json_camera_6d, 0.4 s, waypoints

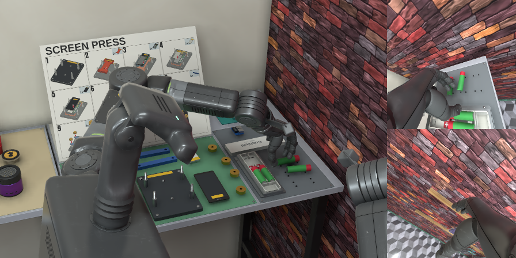R 366 219 1089, -1 84 55, 94 -17 29, 96, tips 15 -12 123, 21 106 124, 4 106 125, -13 107 122, -28 104 102. L 229 76 1637, 3 84 55, -72 40 -57, 40, tips 16 -20 125, 24 -75 126, 7 -75 126, -10 -40 66, -21 -39 59. Base. Camera 1017, 1 -84 -55
{"right": {"position": [0.366, 0.219, 1.089], "rotation": [-0.339, -0.517, 0.786, 0.941, -0.173, 0.292], "gripper": 0.096, "thumb": [0.015, -0.012, 0.123], "index": [0.021, 0.106, 0.124], "middle": [0.004, 0.106, 0.125], "ring": [-0.013, 0.107, 0.122], "little": [-0.028, 0.104, 0.102]}, "left": {"position": [0.229, 0.076, 1.637], "rotation": [0.694, 0.376, -0.614, -0.719, 0.402, -0.568], "gripper": 0.040, "thumb": [0.016, -0.020, 0.125], "index": [0.024, -0.075, 0.126], "middle": [0.007, -0.075, 0.126], "ring": [-0.010, -0.040, 0.066], "little": [-0.021, -0.039, 0.059]}, "base": [0.000, 0.000, 0.000]}

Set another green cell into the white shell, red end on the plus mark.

{"right": {"position": [0.367, 0.220, 1.090], "rotation": [-0.339, -0.517, 0.786, 0.941, -0.171, 0.293], "gripper": 0.096, "thumb": [0.015, -0.012, 0.123], "index": [0.021, 0.106, 0.124], "middle": [0.004, 0.106, 0.125], "ring": [-0.013, 0.107, 0.122], "little": [-0.028, 0.104, 0.102]}, "left": {"position": [0.266, 0.071, 1.650], "rotation": [0.977, 0.066, -0.201, -0.205, 0.547, -0.812], "gripper": 0.042, "thumb": [0.015, -0.019, 0.125], "index": [0.024, -0.075, 0.126], "middle": [0.006, -0.076, 0.126], "ring": [-0.010, -0.040, 0.065], "little": [-0.021, -0.039, 0.059]}, "base": [0.000, 0.000, 0.000]}
